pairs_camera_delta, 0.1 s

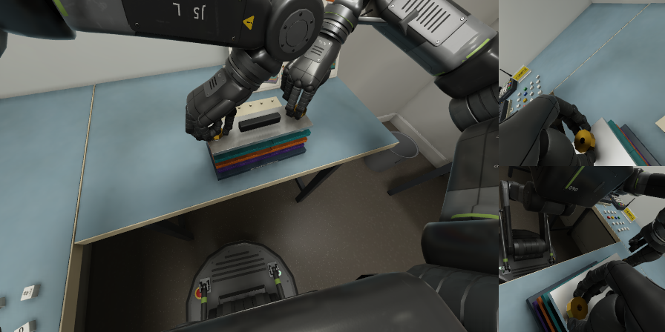R 121 -137 398, -5 48 87, -64 66 -40, 25, tips 15 25 125, 23 65 125, 7 64 126, -10 40 66, -21 39 59. L -73 -74 357, -5 49 87, 97 -19 16, 25, tips 14 -26 124, 24 -66 126, 6 -67 125, -10 -40 65, -21 -40 59. Base. Camera 400, 4 -48 -87

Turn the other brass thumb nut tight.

R: position x=+1 y=+0 z=+1 rotation rx=-0.7 ry=+8.5 rz=+15.4 grip=-17 thumb thumb_x=+1 thumb_y=+19 thumb_z=-6 index index_x=-1 index_y=-9 index_z=-3 middle middle_x=-1 middle_y=-8 middle_z=-4 ring ring_x=+0 ring_y=+0 ring_z=-3 little little_x=+0 little_y=+0 little_z=-2 | L: position x=+0 y=+0 z=+0 rotation rx=-1.0 ry=+9.1 rz=+16.5 grip=-16 thumb thumb_x=+2 thumb_y=-20 thumb_z=-6 index index_x=-2 index_y=+11 index_z=-3 middle middle_x=-1 middle_y=+8 middle_z=-3 ring ring_x=+0 ring_y=+0 ring_z=-2 little little_x=+0 little_y=+0 little_z=-2 | base forward=+0 left=+0 turn_left=+0.0
